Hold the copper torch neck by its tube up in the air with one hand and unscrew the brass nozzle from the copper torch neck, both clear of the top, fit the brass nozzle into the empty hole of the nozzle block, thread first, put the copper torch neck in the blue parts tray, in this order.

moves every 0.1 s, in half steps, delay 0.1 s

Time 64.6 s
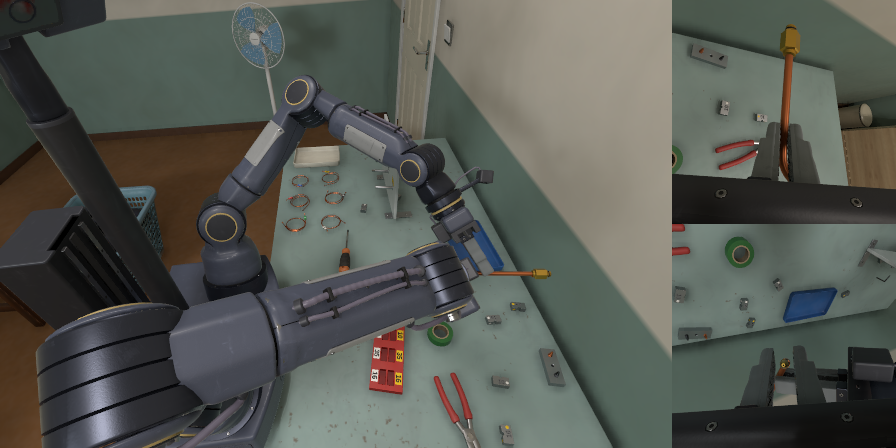C543 R546629348529577556462456581016e463563278 L565632355548565441485440422007e480584443

hold
R496498501
R496498501500500500484
R498498500 L498500500
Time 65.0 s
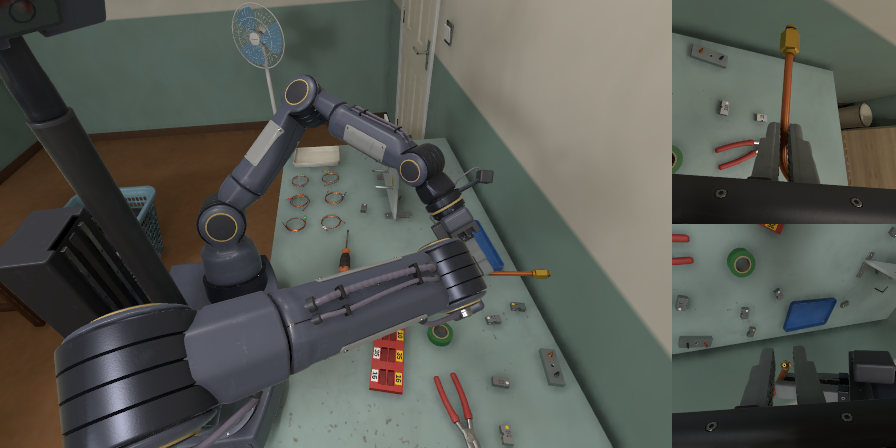C543 R546629348528578556462455581016e463563278 L564632355548565441485440422007e480584443

R498498500498498498500
R498500500488492490500
R498498498479486481500
R500498498474482476500
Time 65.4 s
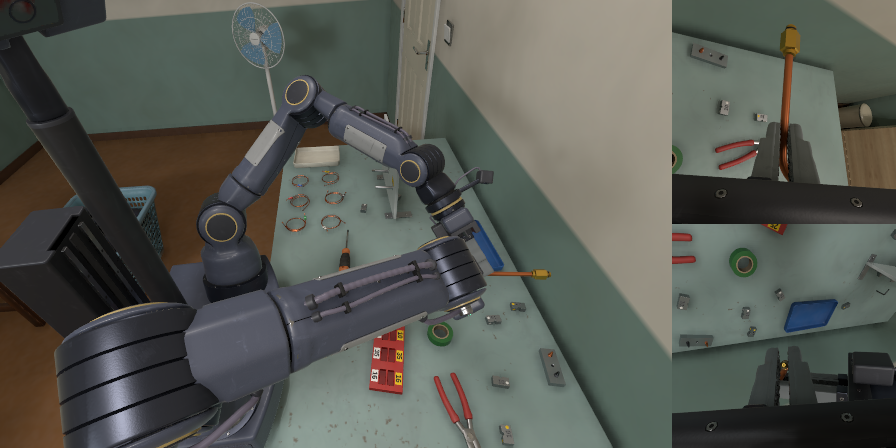C543 R546629348530580553457462582007e462562279 L565633355548565441485440422007e480584443

R500498498472482476500
R500500498472482476500
R500498498474482476500
R500498498474482478500
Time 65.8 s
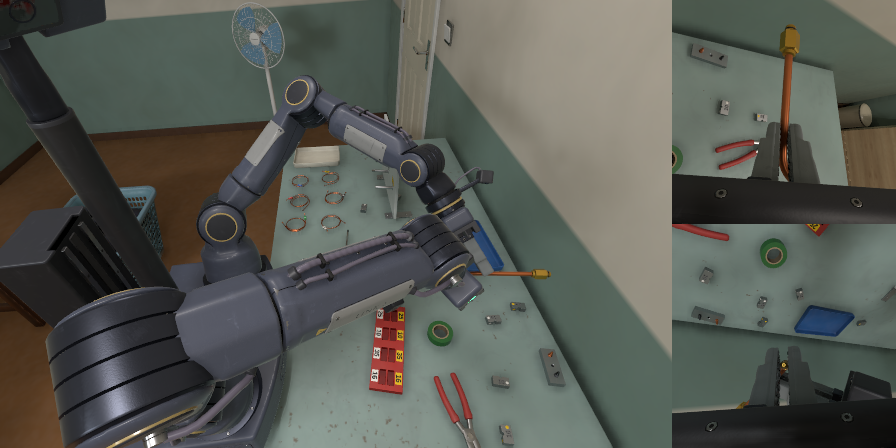C543 R546629347537583541442487580007e461561281 L565633355548565441485440422007e480584443

R500498498472482478500
R498498498472482476500
R498498498472482476500
R500498498472480476500
